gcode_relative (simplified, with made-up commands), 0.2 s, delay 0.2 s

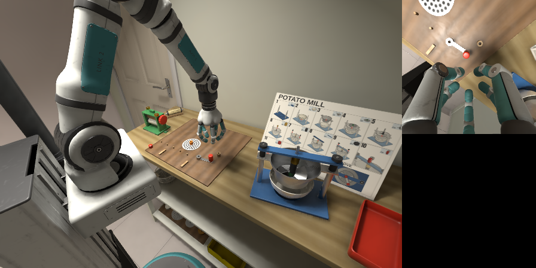R 488 86 1175, 0 0 -100, 14 -99 0, 40, tips 0 -28 146, 27 -8 147, 16 23 146, -17 23 146, -27 -8 147. Base. Camera 96 -456 1650, 44 70 -56, 81 -58 -10

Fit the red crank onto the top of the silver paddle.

G91 G1 X-11.6 Y30.8 Z-30.7 A-0.2 B0.5 C6.2 S40.1
